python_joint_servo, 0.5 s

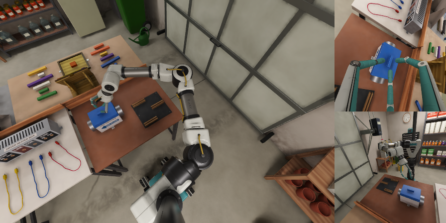R joints 102 37 -99 87 -78 56 -120, 647 9 1083, 31 44 -84, 94 -26 21, 37, tips 0 -25 199, 21 12 199, -21 13 199. Torso joints 388. Camera 41 -48 1892, 34 -28 -90, -65 -76 0
arm.servo_j([1.782, 0.639, -1.728, 1.517, -1.360, 0.975, -2.088])
arm.gripper.move(0.037)
arm.move_thumb(0.000, -0.025, 0.199)
arm.move_index(0.021, 0.012, 0.199)
arm.move_middle(-0.021, 0.013, 0.199)
torso.move(0.388)

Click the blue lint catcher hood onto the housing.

arm.servo_j([1.786, 0.646, -1.726, 1.529, -1.358, 0.980, -2.085])
arm.gripper.move(0.036)
arm.move_thumb(0.000, -0.025, 0.200)
arm.move_index(0.022, 0.013, 0.200)
arm.move_middle(-0.022, 0.013, 0.200)
